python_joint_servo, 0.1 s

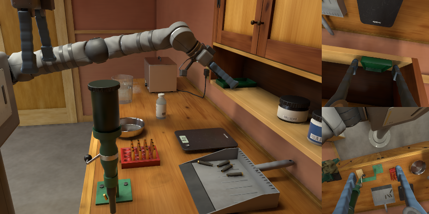R joints 134 44 -77 113 -99 148 -152, 290 -178 381, 0 0 -100, 7 100 0, 124. L joints 101 5 -87 37 -132 69 -164, 881 89 247, 75 -3 -66, 4 100 0, 108. Camera 458 -830 497, 17 92 -35, 98 -18 1
right.servo_j([2.345, 0.763, -1.343, 1.972, -1.733, 2.575, -2.647])
right.gripper.move(0.124)
left.servo_j([1.760, 0.091, -1.523, 0.642, -2.297, 1.206, -2.862])
left.gripper.move(0.108)

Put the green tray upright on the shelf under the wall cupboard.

left.servo_j([1.784, 0.168, -1.549, 0.817, -2.331, 1.258, -2.777])
